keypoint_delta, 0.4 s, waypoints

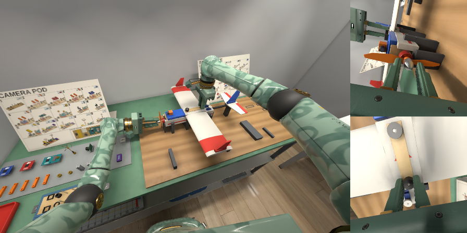R 143 414 481, -1 100 0, -31 0 95, 18. L -99 463 406, 93 21 31, -19 98 -8, 27. Base. Head -8 46. Camera 562, 0 72 69, 100 0 0

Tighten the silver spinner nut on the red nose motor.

R500504500500499506503499494 L499501498516481467485517534 B500500500
